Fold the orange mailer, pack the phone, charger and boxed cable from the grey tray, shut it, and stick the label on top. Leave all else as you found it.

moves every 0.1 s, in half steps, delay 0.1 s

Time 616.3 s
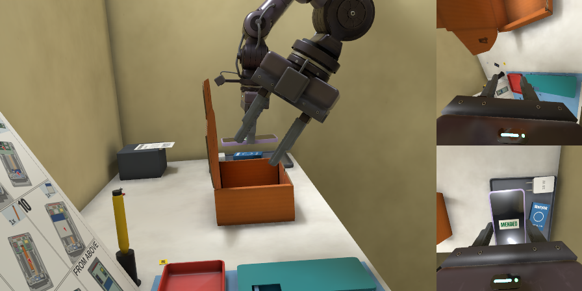C511 R516550528486599499492500600070e579429538 L510532399442581502576555464049e520436335

R515480407500422500500
R514492405500420500500
R509498394500422500500
R502500385500428500500
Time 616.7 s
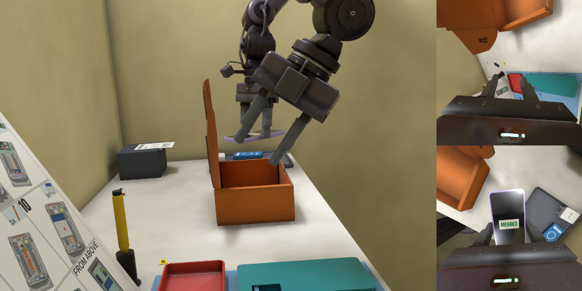C511 R519546508489599492438500578070e579427539 L510532399442581502576555464049e520436335

R496502383500438500500e459548477
R488500384498448500500
R482500383498452500500
R484502383500454500500
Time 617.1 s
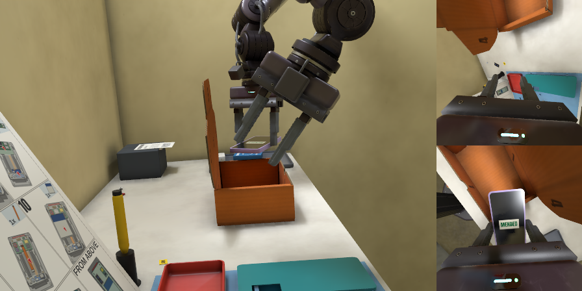C511 R517547482495599487409500542070e571437534 L510532399442581502576555464049e520436335

R485502389500458502500
R488502400500462502500
R490500418500468500500
R491498439500476500500
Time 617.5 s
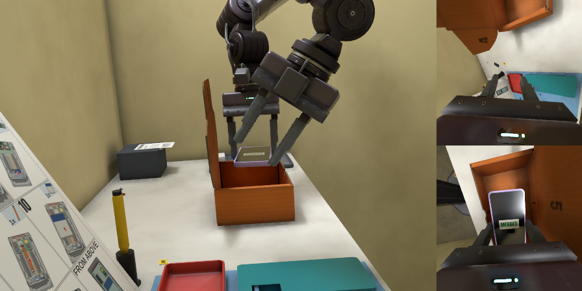C511 R514548459498599486401500511070e560449524 L510532399442581502576555464049e520436335

R498500468500488500500
R501498490
hold
hold
